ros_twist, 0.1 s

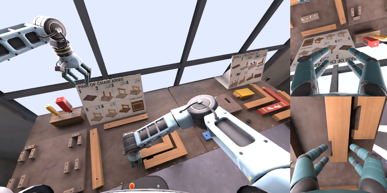R 269 59 32, 0 0 -100, -96 -29 0, 52, tips 18 -34 131, 19 35 131, -19 35 131, -19 -35 131. L 534 321 372, -1 0 -100, -7 100 0, 46, tips 19 31 131, 19 -31 131, -19 -31 131, -19 31 131. Base. Head 0 49. Camera 132 2 707, 66 0 -75, 0 -100 0

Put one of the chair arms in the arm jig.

right_twist: {linear: {x: 0.000, y: 0.001, z: -0.007}, angular: {x: 0.00, y: 0.00, z: 0.00}}
right_gripper: {position: 0.043}
right_thumb: {thumb_x: 0.000, thumb_y: 0.012, thumb_z: 0.000}
right_index: {index_x: 0.000, index_y: -0.010, index_z: 0.000}
right_middle: {middle_x: 0.000, middle_y: -0.010, middle_z: 0.000}
right_ring: {ring_x: 0.000, ring_y: 0.000, ring_z: 0.000}
left_twist: {linear: {x: 0.000, y: 0.000, z: 0.000}, angular: {x: 0.00, y: 0.00, z: 0.00}}
left_gripper: {position: 0.046}
left_thumb: {thumb_x: 0.000, thumb_y: 0.000, thumb_z: 0.000}
left_index: {index_x: 0.000, index_y: 0.000, index_z: 0.000}
left_middle: {middle_x: 0.000, middle_y: 0.000, middle_z: 0.000}
left_ring: {ring_x: 0.000, ring_y: 0.000, ring_z: 0.000}
cmd_vel: {linear: {x: 0.000, y: 0.000}, angular: {z: 0.00}}
head: {pan: 0.00, tilt: 0.00}
